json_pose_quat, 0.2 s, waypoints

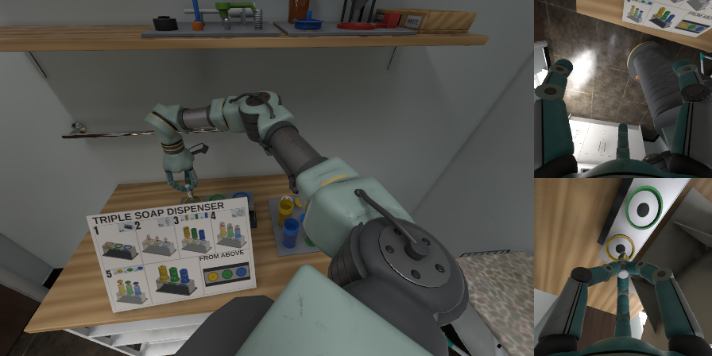R 620 -275 206, 0 0 -100, -74 68 0, 10, tips 0 -13 146, 11 6 146, -12 7 147. L 430 143 483, 0 0 -100, 0 -100 0, 142, tips 0 82 147, 71 -41 147, -71 -41 147. Base. Head -50 41. Camera 83 -64 692, 48 -57 -66, -76 -65 0
{"right": {"position": [0.620, -0.275, 0.206], "rotation": [0.000, 0.403, -0.915, -0.001], "gripper": 0.010, "thumb": [0.000, -0.013, 0.146], "index": [0.011, 0.006, 0.146], "middle": [-0.012, 0.007, 0.147]}, "left": {"position": [0.430, 0.143, 0.483], "rotation": [0.000, -1.000, 0.000, 0.001], "gripper": 0.142, "thumb": [0.000, 0.082, 0.147], "index": [0.071, -0.041, 0.147], "middle": [-0.071, -0.041, 0.147]}, "base": [0.000, 0.000, 0.000], "head": [-0.867, 0.721]}

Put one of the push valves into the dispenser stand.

{"right": {"position": [0.628, -0.270, 0.199], "rotation": [-0.003, 0.403, -0.915, 0.001], "gripper": 0.000, "thumb": [0.000, 0.001, 0.139], "index": [-0.006, -0.003, 0.136], "middle": [0.006, -0.004, 0.135]}, "head": [-0.865, 0.721]}
